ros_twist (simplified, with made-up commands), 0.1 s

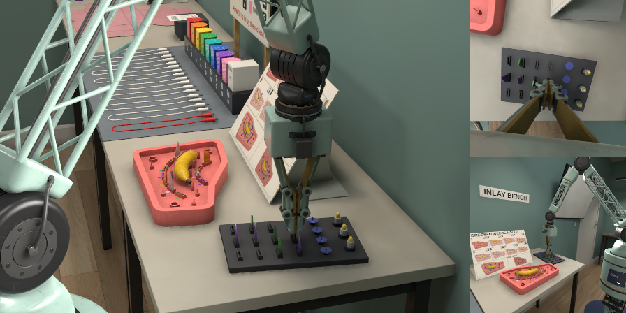R 343 -551 860, 0 0 -100, -14 -99 0, 1. Base. Camera -959 -50 1653, 87 -25 -42, -28 -96 0

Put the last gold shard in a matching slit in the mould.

twist: {linear: {x: 0.010, y: 0.002, z: 0.130}, angular: {x: 0.00, y: 0.00, z: 0.00}}
gripper: {position: 0.000}
cmd_vel: {linear: {x: 0.000, y: 0.000}, angular: {z: 0.00}}
